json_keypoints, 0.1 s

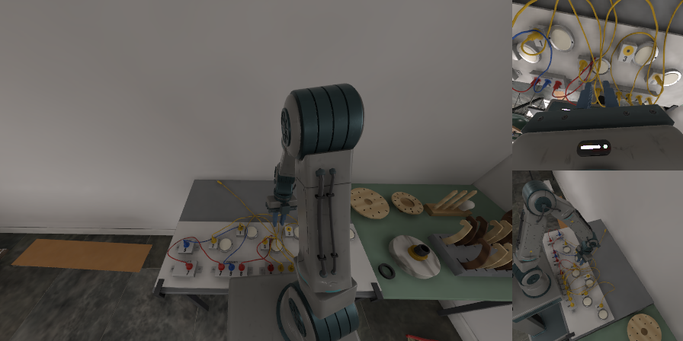R 350 28 154, -31 9 -95, 13 -98 -13, 21. Base. Camera 5 144 785, 72 -5 -69, -7 -100 0
{"arm": {"points": [387.8, 17.9, 267.8, 347.8, 48.3, 157.0, 353.1, 8.4, 151.6]}, "base": [0.0, 0.0, 0.000]}

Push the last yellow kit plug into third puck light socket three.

{"arm": {"points": [418.2, 48.2, 276.5, 391.4, 82.2, 162.8, 400.0, 43.1, 156.3]}, "base": [-0.1, 0.0, 0.000]}
